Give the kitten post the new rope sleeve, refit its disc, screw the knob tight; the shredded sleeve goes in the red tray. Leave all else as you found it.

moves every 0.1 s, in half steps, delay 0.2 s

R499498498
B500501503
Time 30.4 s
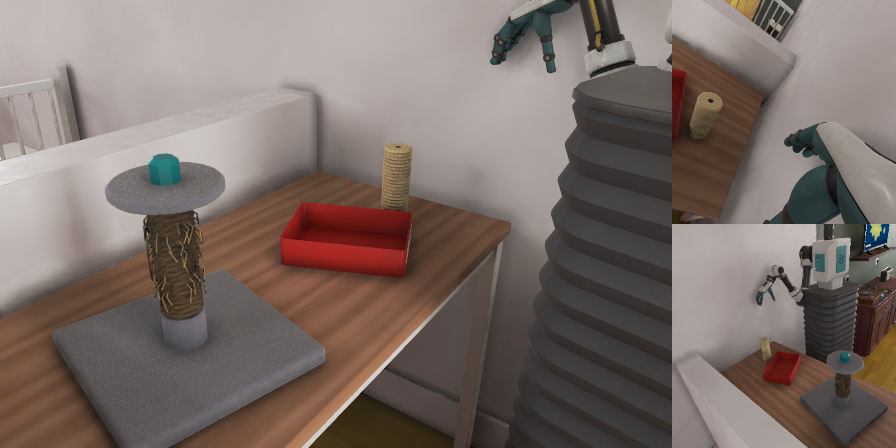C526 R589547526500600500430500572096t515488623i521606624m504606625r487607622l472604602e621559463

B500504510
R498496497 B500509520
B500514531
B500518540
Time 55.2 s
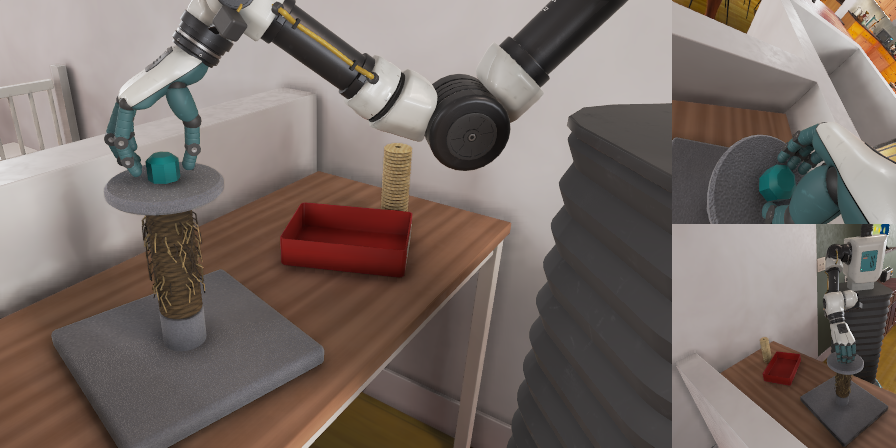C526 R446559412500600499402500479048t515515624i521578626m504578625r488579622l472580609e538546416

R502498496502610499500
R500496497502610499500
R500496497502610499500
R502496496502610499500
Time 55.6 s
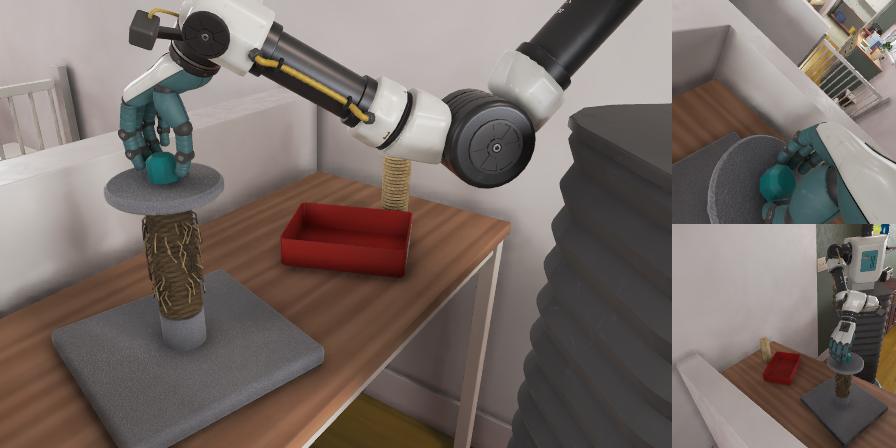C526 R446559413500600499416501555048t515515624i521578626m504578625r488579622l472580609e539546399

R502496496502610499500t500503500i500498500m500499500r500498500l500499500
R500494497502604499500t500506500i500489500m500489500r500489500l500489500
R502494499502592499500t500506500
R504494499502572499500t500505500i500494500m500495500r500494500l501496500
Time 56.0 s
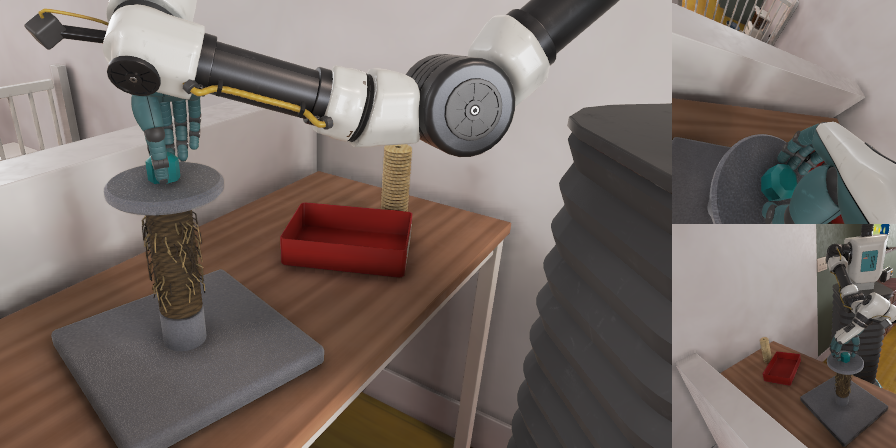C526 R445559412500600499488501599043t515518624i521575626m504575625r488575622l472578609e527530391

R506494498500548500500t500504500i499501499m500500499r500497500l501498500
R507494495498530501500t500499500i499497499m500498499r500497500l500496500
R504494495498516501500t501516496i499488497m500493498r500494500l500493500
R502496496500504500500t503529491i500480495m500489497
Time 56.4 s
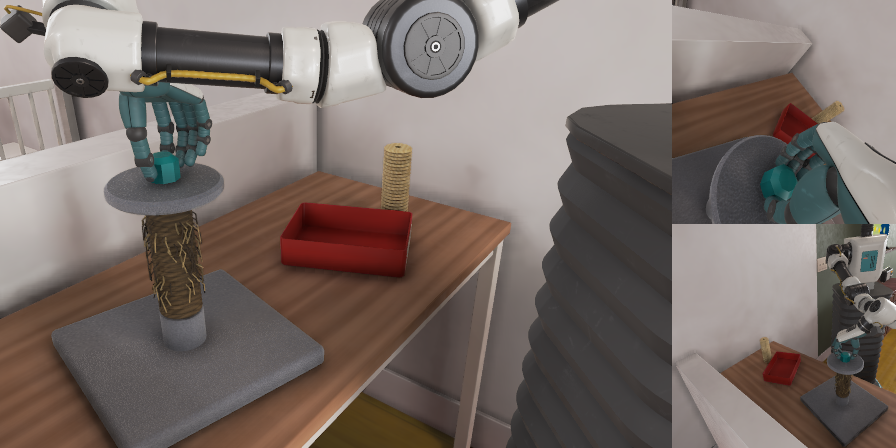C526 R445559413500600500525500597035t515522625i521571625m504572625r488568622l473571609e520520391

R500496497500496500500t503533488i499479494m500489497
R500494497500476500500t503529490i499481495m501491497
R500494497500452500500t502525492i499482495
R502494499498428501500t503524492m501492497
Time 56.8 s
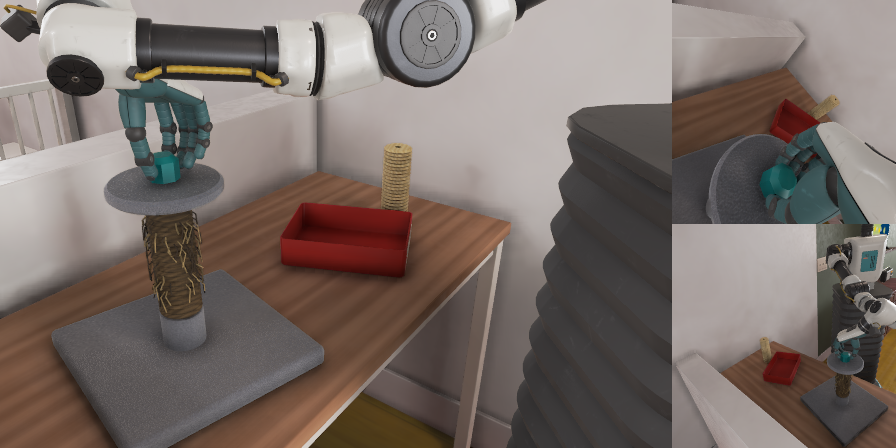C526 R446559412500600500527500596030t515525624i521570625m503569625r488563622l472565609e518517391

R502496499498408501500
R502496499498398501500t503523493i499484496
R500496497500392500500t502521494i499485496m500493498
R500496497500390500500t502519495
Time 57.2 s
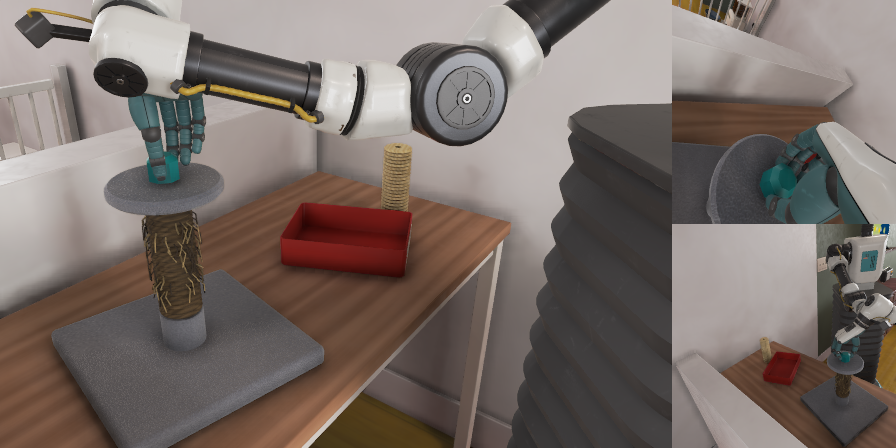C526 R446559412500600500473500596030t515524624i521570625m504569625r488563622l473565609e528532391

R502496499500392500500t502518495i500486496m501494498
R502496499498390501500i500487497
R502496499500392500500t502518495i500488497
R500496497500390500500t502519495i499488497m500495499
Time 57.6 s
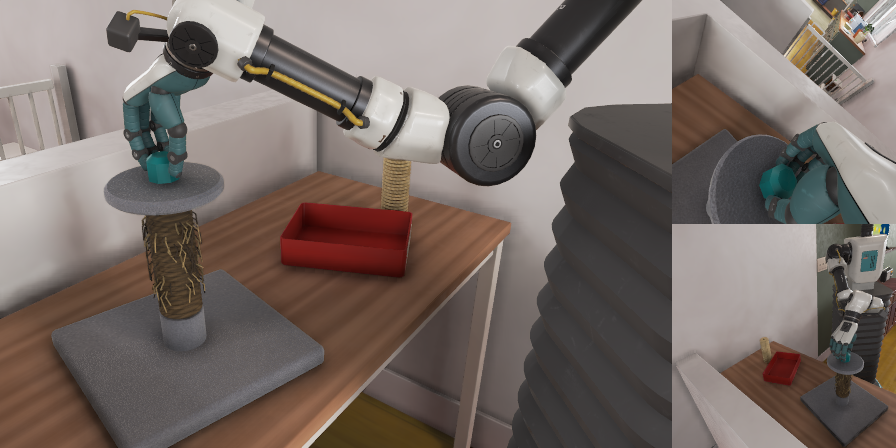C526 R446559412500600500413500550031t515523624i521569625m504569625r488563622l473565609e538544396

R500496497499390498500t502522494i499486497
R502496499499390498500t502524493m500495498
R502496499499392498500
R499496498499390498500t501522494
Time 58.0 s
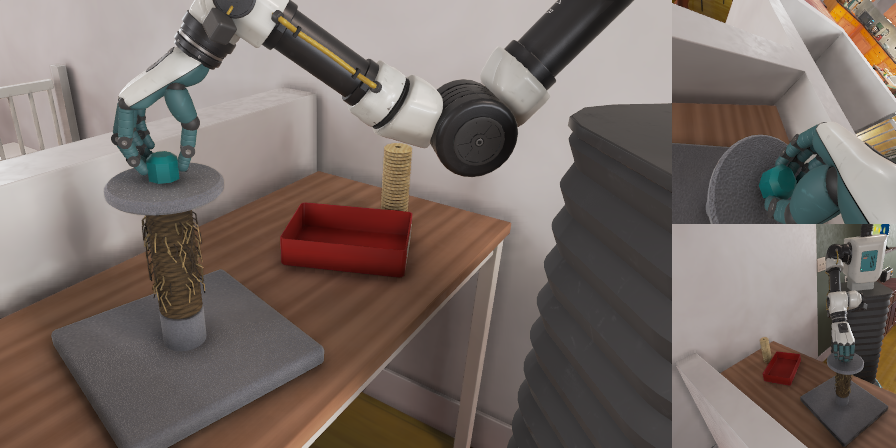C526 R446559412500600500404500473031t516523624i521569625m504568625r488563622l473565609e539547412

R499496498499390498500
R502496499499394498500t500521494i499488496m501496499
R502496499499404498500t500520495i499488497
R502496499499412498500t499519495m500497499
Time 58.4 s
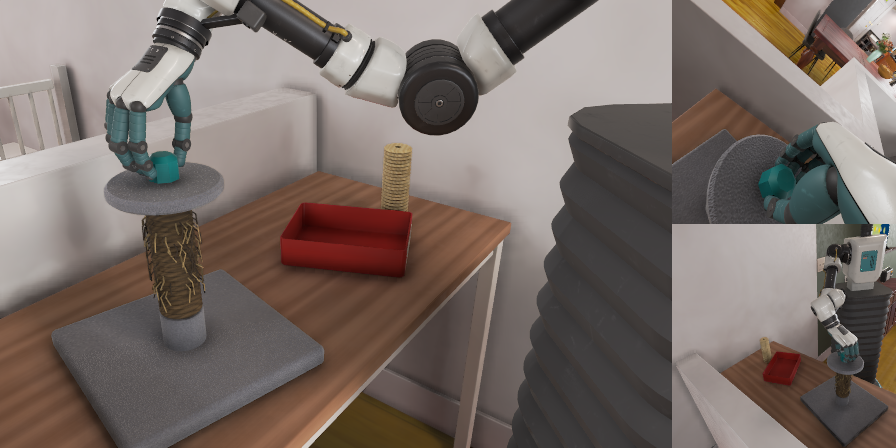C526 R446559412500600500451500413031t516523624i521568626m504567624r488563622l473565609e531538425

R502496499500426500500t499520495m500496499
R502496499502438499500t498521495
R502496499502456499500
R502496496502478499500
